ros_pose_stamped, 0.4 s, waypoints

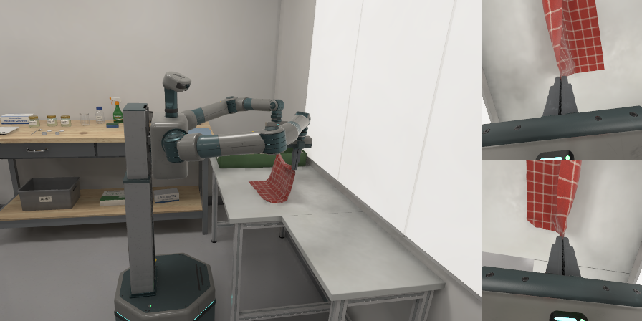R 671 -142 983, 0 14 -99, 100 0 0, 2. L 672 159 993, 3 -14 -99, -100 1 -4, 2. Base. Camera 43 -1658 1536, 21 93 -31, 98 -21 4
right_pose: {position: {x: 0.6714, y: -0.1422, z: 0.9832}, orientation: {x: -0.707, y: -0.704, z: -0.047, w: 0.050}}
right_gripper: {position: 0.0018}
left_pose: {position: {x: 0.6720, y: 0.1592, z: 0.9926}, orientation: {x: 0.700, y: -0.710, z: 0.061, w: 0.037}}
left_gripper: {position: 0.0017}
base: {forward: 0.0000, left: 0.0000, turn_left: 0.000}

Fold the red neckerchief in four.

right_pose: {position: {x: 0.7126, y: -0.1407, z: 0.9432}, orientation: {x: -0.709, y: -0.702, z: -0.049, w: 0.048}}
right_gripper: {position: 0.0000}
left_pose: {position: {x: 0.7132, y: 0.1607, z: 0.9526}, orientation: {x: 0.703, y: -0.708, z: 0.048, w: 0.049}}
left_gripper: {position: 0.0000}
base: {forward: -0.0003, left: -0.0003, turn_left: 0.000}
